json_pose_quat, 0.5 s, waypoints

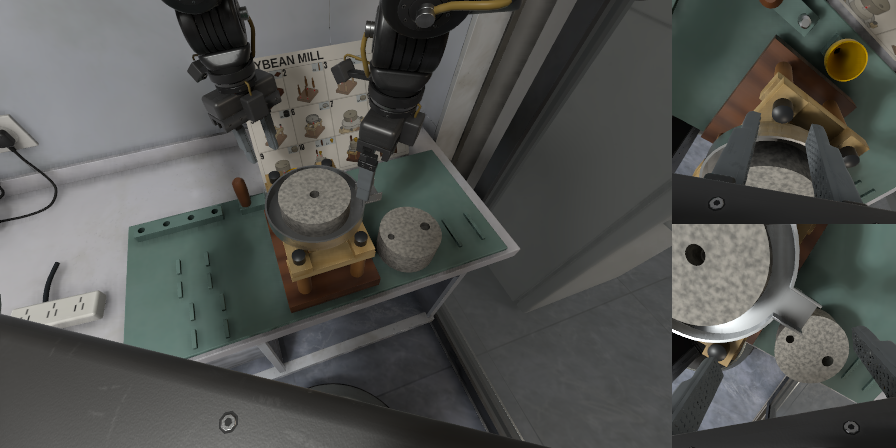R 493 24 1020, 2 6 -100, 97 -24 0, 107. L 520 239 997, -6 -14 -99, 84 -54 3, 39. Base. Head 12 55. Camera 120 13 1382, 56 12 -82, 21 -98 0
{"right": {"position": [0.493, 0.024, 1.020], "rotation": [0.017, -0.786, -0.618, -0.025], "gripper": 0.107}, "left": {"position": [0.520, 0.239, 0.997], "rotation": [0.049, 0.875, 0.478, -0.060], "gripper": 0.039}, "base": [0.000, 0.000, 0.000], "head": [0.211, 0.960]}

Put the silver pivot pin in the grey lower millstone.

{"right": {"position": [0.572, -0.080, 1.003], "rotation": [0.018, -0.786, -0.617, -0.024]}, "left": {"position": [0.564, 0.282, 0.890], "rotation": [0.001, 0.918, 0.397, -0.004], "gripper": 0.031}, "base": [0.000, 0.000, 0.001]}
